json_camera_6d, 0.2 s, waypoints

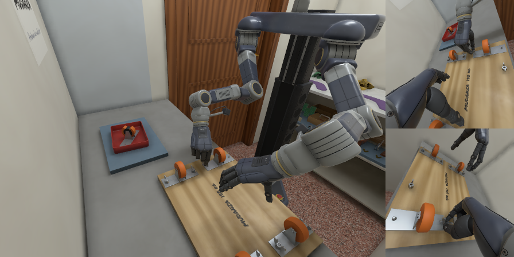R 46 126 712, -2 85 53, 8 53 -84, 0, tips 17 36 124, 17 59 126, 7 45 63, -10 43 56, -22 42 51. L 145 166 491, -3 84 53, 90 25 -35, 96, tips 15 12 123, 21 -106 124, 4 -107 125, -13 -107 122, -28 -104 102. Base. Camera 539, 3 -84 -54
{"right": {"position": [0.046, 0.126, 0.712], "rotation": [0.997, -0.021, 0.076, 0.076, 0.532, -0.844], "gripper": 0.000, "thumb": [0.017, 0.036, 0.124], "index": [0.017, 0.059, 0.126], "middle": [0.007, 0.045, 0.063], "ring": [-0.010, 0.043, 0.056], "little": [-0.022, 0.042, 0.051]}, "left": {"position": [0.145, 0.166, 0.491], "rotation": [0.428, -0.474, 0.770, 0.903, 0.248, -0.349], "gripper": 0.096, "thumb": [0.015, 0.012, 0.123], "index": [0.021, -0.106, 0.124], "middle": [0.004, -0.107, 0.125], "ring": [-0.013, -0.107, 0.122], "little": [-0.028, -0.104, 0.102]}, "base": [0.000, 0.000, 0.000]}

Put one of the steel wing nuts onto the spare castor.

{"right": {"position": [0.051, 0.125, 0.713], "rotation": [0.997, -0.018, 0.078, 0.076, 0.527, -0.847], "gripper": 0.000, "thumb": [0.019, 0.050, 0.119], "index": [0.019, 0.044, 0.121], "middle": [0.007, 0.044, 0.063], "ring": [-0.010, 0.043, 0.055], "little": [-0.022, 0.042, 0.051]}, "left": {"position": [0.145, 0.165, 0.491], "rotation": [0.428, -0.474, 0.769, 0.903, 0.248, -0.350], "gripper": 0.096, "thumb": [0.015, 0.011, 0.123], "index": [0.021, -0.106, 0.124], "middle": [0.004, -0.107, 0.125], "ring": [-0.013, -0.107, 0.122], "little": [-0.028, -0.104, 0.102]}, "base": [0.000, 0.000, 0.000]}
